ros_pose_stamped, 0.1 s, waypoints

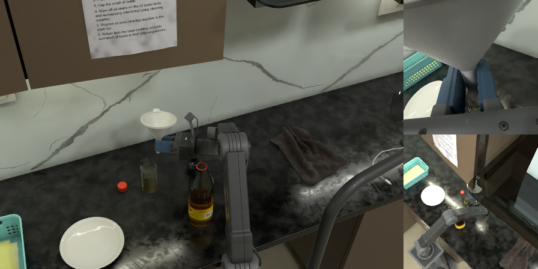R 516 37 200, 48 88 1, 85 -46 -26, 17. Camera -607 398 1336, 67 -30 -68, -40 -92 2
pose: {position: {x: 0.5162, y: 0.0372, z: 0.2000}, orientation: {x: -0.646, y: -0.278, z: -0.559, w: 0.439}}
gripper: {position: 0.0173}

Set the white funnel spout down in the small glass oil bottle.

pose: {position: {x: 0.5145, y: 0.0688, z: 0.1960}, orientation: {x: -0.605, y: -0.362, z: -0.587, w: 0.398}}
gripper: {position: 0.0003}
